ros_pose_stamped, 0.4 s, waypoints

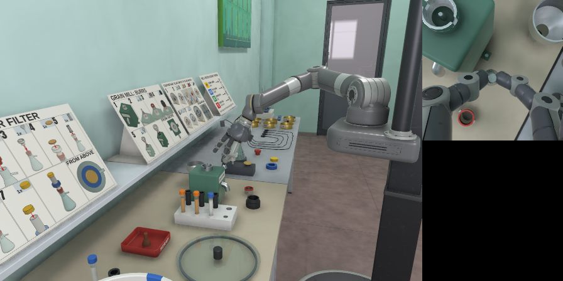R 589 151 940, 37 33 -87, 66 -75 0, 7, tips 0 -17 175, 30 99 174, 0 14 178, -30 101 174. Camera -74 1260 1397, 53 -80 -28, -84 -55 -2
pose: {position: {x: 0.5893, y: 0.1507, z: 0.9405}, orientation: {x: -0.905, y: -0.341, z: -0.237, w: 0.091}}
gripper: {position: 0.0073}
thumb: {thumb_x: 0.0000, thumb_y: -0.0170, thumb_z: 0.1749}
index: {index_x: 0.0303, index_y: 0.0991, index_z: 0.1745}
middle: {middle_x: 0.0000, middle_y: 0.0136, middle_z: 0.1775}
ring: {ring_x: -0.0303, ring_y: 0.1011, ring_z: 0.1738}

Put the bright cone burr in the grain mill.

pose: {position: {x: 0.5998, y: 0.2051, z: 0.9949}, orientation: {x: -0.946, y: -0.205, z: -0.246, w: 0.053}}
gripper: {position: 0.0000}
thumb: {thumb_x: 0.0000, thumb_y: -0.0080, thumb_z: 0.1710}
index: {index_x: 0.0303, index_y: 0.0944, index_z: 0.1759}
middle: {middle_x: 0.0000, middle_y: -0.0032, middle_z: 0.1702}
ring: {ring_x: -0.0303, ring_y: 0.0953, ring_z: 0.1759}
